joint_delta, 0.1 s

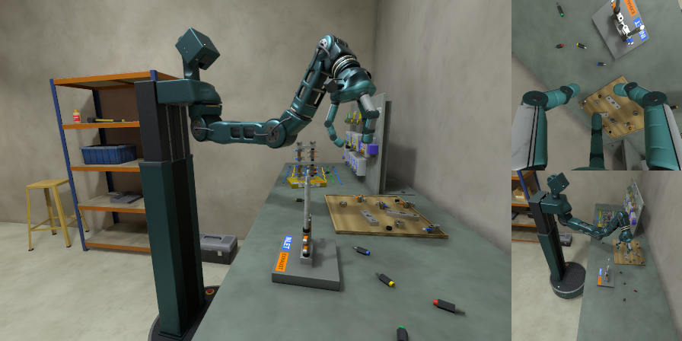R joints 21 81 69 -27 -107 -155, 613 -262 290, 14 -7 -99, -46 88 -13, 60, tips 0 -38 152, 33 19 153, -32 19 153. Torso joints 544. Base. Camera 548 -888 342, -29 94 -20, 96 28 -3

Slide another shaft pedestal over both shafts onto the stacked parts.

R502500499502501500501t500501501i500500500m500500500 B500500528
